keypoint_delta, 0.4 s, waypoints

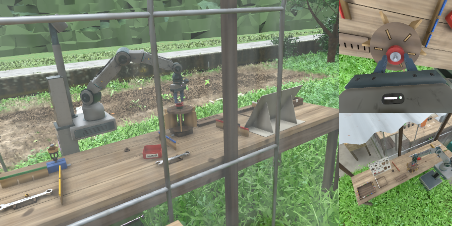R 29 424 1659, -1 100 1, -72 0 -69, 48. Base. Camera 1464, -3 29 96, 100 9 0

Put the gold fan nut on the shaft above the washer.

R463454468511500487490500515 B500500500
